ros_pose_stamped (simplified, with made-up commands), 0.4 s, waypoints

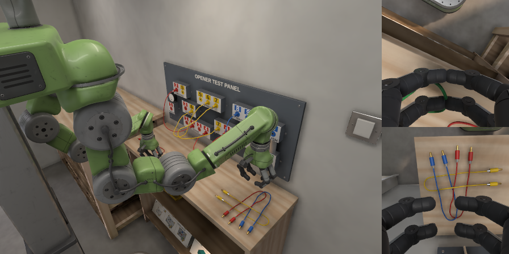R 504 -329 198, 0 0 -100, -1 100 0, 20, tips 18 -18 130, 18 18 130, -18 18 130, -18 -18 131. L 387 216 42, 1 1 -100, -43 90 0, 0, tips 19 6 131, 18 -4 132, -18 -6 131, -18 6 130. Base. Camera -50 -666 805, 54 67 -51, 76 -65 -6
right_pose: {position: {x: 0.5041, y: -0.3290, z: 0.1978}, orientation: {x: 0.005, y: -1.000, z: -0.001, w: 0.001}}
right_gripper: {position: 0.0204}
right_thumb: {thumb_x: 0.0184, thumb_y: -0.0180, thumb_z: 0.1304}
right_index: {index_x: 0.0184, index_y: 0.0184, index_z: 0.1302}
right_middle: {middle_x: -0.0184, middle_y: 0.0184, middle_z: 0.1304}
right_ring: {ring_x: -0.0184, ring_y: -0.0180, ring_z: 0.1305}
left_pose: {position: {x: 0.3866, y: 0.2164, z: 0.0418}, orientation: {x: -0.220, y: 0.975, z: 0.003, w: 0.004}}
left_gripper: {position: 0.0000}
left_thumb: {thumb_x: 0.0185, thumb_y: 0.0060, thumb_z: 0.1312}
left_index: {index_x: 0.0184, index_y: -0.0044, index_z: 0.1322}
left_middle: {middle_x: -0.0184, middle_y: -0.0056, middle_z: 0.1306}
left_ring: {ring_x: -0.0184, ring_y: 0.0057, ring_z: 0.1304}
base: {forward: 0.0000, left: 0.0000, turn_left: 0.000}

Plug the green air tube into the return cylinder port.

right_pose: {position: {x: 0.5039, y: -0.3293, z: 0.1977}, orientation: {x: 0.005, y: -1.000, z: -0.002, w: 0.001}}
right_gripper: {position: 0.0202}
right_thumb: {thumb_x: 0.0184, thumb_y: -0.0179, thumb_z: 0.1304}
right_index: {index_x: 0.0184, index_y: 0.0189, index_z: 0.1304}
right_middle: {middle_x: -0.0184, middle_y: 0.0181, middle_z: 0.1303}
right_ring: {ring_x: -0.0184, ring_y: -0.0180, ring_z: 0.1303}
left_pose: {position: {x: 0.3656, y: 0.0710, z: 0.0575}, orientation: {x: -0.442, y: 0.897, z: 0.003, w: 0.001}}
left_gripper: {position: 0.0005}
left_thumb: {thumb_x: 0.0185, thumb_y: -0.0025, thumb_z: 0.1264}
left_index: {index_x: 0.0184, index_y: 0.0098, index_z: 0.1230}
left_middle: {middle_x: -0.0184, middle_y: 0.0054, middle_z: 0.1241}
left_ring: {ring_x: -0.0184, ring_y: -0.0052, ring_z: 0.1241}
base: {forward: 0.0002, left: 0.0001, turn_left: 0.000}
